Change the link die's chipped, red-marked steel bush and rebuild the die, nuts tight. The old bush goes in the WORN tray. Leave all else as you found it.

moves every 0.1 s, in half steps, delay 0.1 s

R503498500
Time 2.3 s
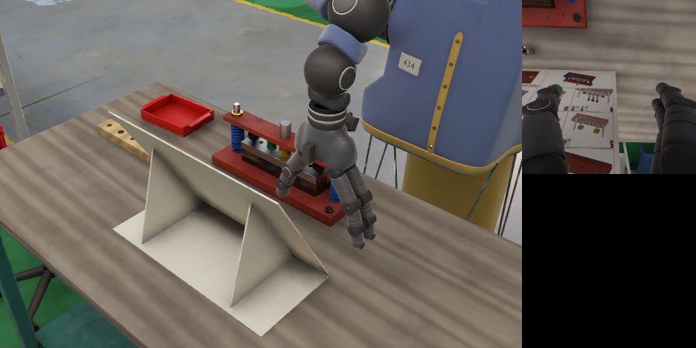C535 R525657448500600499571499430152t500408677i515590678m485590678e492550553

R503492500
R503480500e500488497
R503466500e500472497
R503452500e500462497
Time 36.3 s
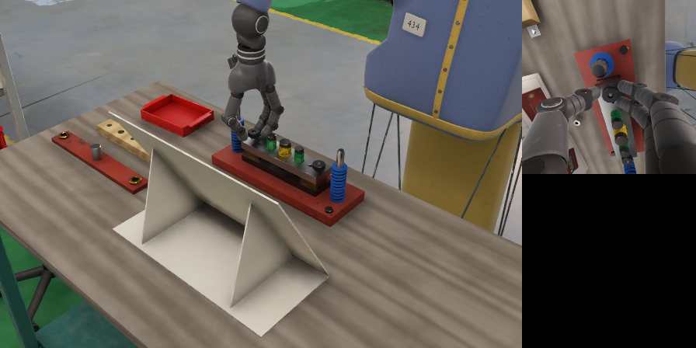C535 R494672540500600500586500550024t500476676i515522678m485523678e449544629

R503498500t500504500i500495500m500495500
Rt500504500
R503498500500494500500t500502499i500499499m500498499
R503498500500460500500t500505498i500497498m500496498e500498503
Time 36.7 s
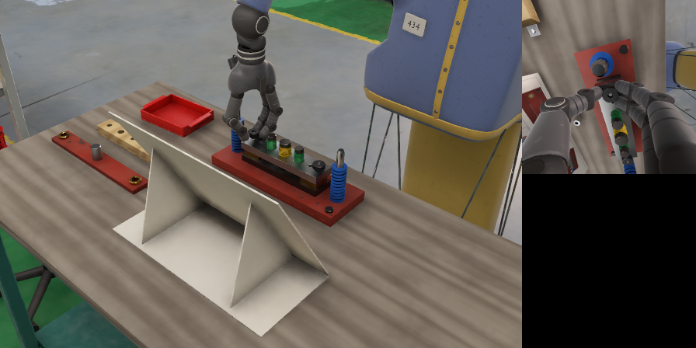C535 R494672540500600500586500551019t500478677i515519679m485520679e449544629

R504498498500424500500t500508496i500494497m500494497
R504498498500408500500t500508497e501496501
R503496500500414500500m500494498
R503490500500446500500
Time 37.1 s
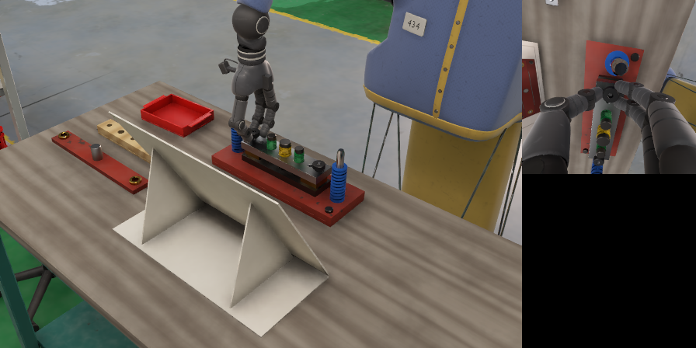C535 R494672540500600500554500584017t500479676i515519677m485519678e450543628

R503486500500482500500
R503480500
R503474500500500500500e507488513
R503480500
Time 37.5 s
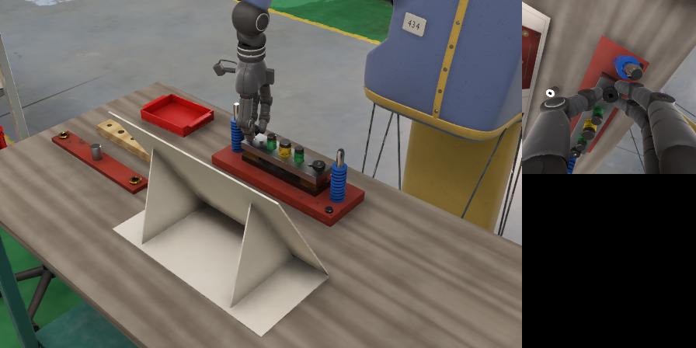C535 R494669540500600500533500595017t500479676i515519677m485519678e451540630

hold
hold
hold
R501482499
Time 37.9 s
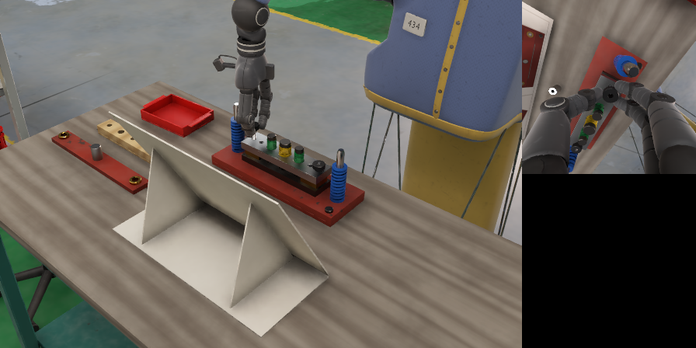C535 R494668540500600500532500595017t500479676i515519677m485519678e451539630

R500462494t500506499i500495499m500495499
R488444486500504500500t500505499
R474434481500508500500i500496499e515476519
R459438491501514501500e512480531
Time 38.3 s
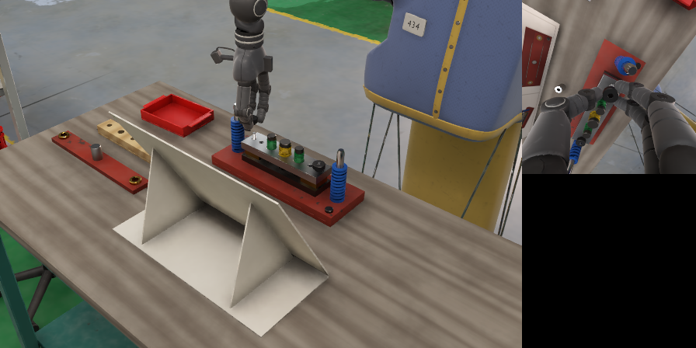C535 R492659538500600500534500594018t500479676i515519678m485519678e454535633

R445452509501520501500e506494544
R434476529500524500500e495514561
R429504546500526500500m500496498e486532567
R435536554501526501500t500505498e479546563
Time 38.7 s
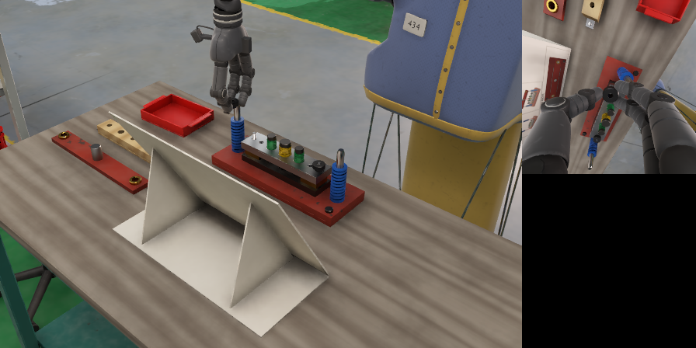C535 R478651541501600500548500587018t500479676i515519678m485519678e453537646

R442560556500524503500e478556556
R453580549500522503500m500496499e476562546
R466592542501518501500e474564530
R478598532501514501500e475562515
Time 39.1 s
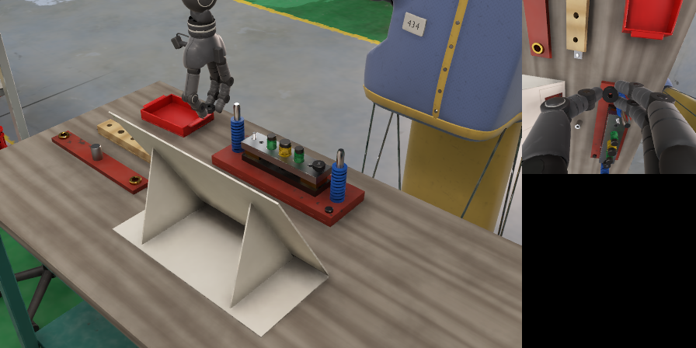C535 R466666552501600500563500578018t500479676i515519678m485519678e448549655

R485598522500512503500
R493586513e471574508
R499568507e473572505
R502548504e483550501
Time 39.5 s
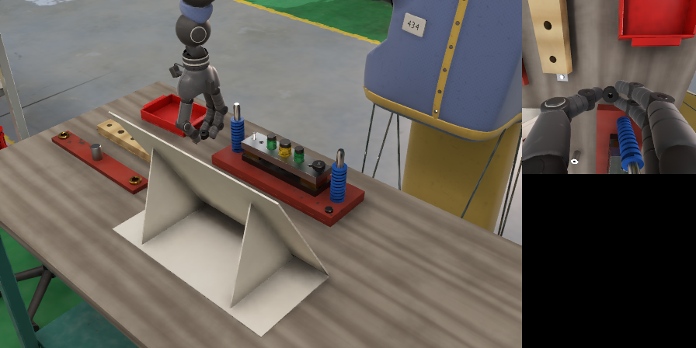C535 R462686557500600500568499573018t500479676i515519678m485519678e443563655

R503528500e492524500
R504510498
hold
hold
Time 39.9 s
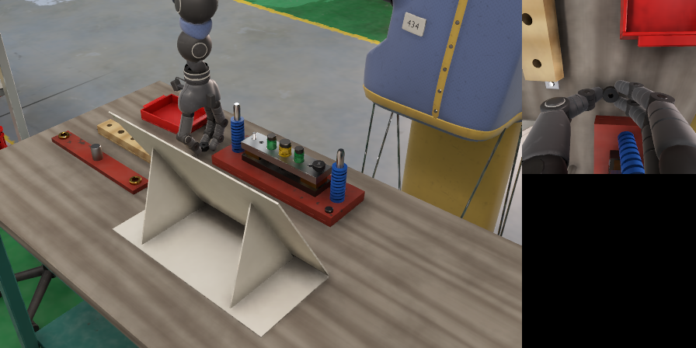C535 R462692557500600500568500573018t500479676i515519678m485519678e442565655

hold
R503502500t500502499i500498499m500498499
Rt500499500i500499500m500499500
Rt500498500i500502500m500501500
Rt500497500i500503500m500503500
Rt500496500i500505500m500505500
Rt500494501i500507501m500507501
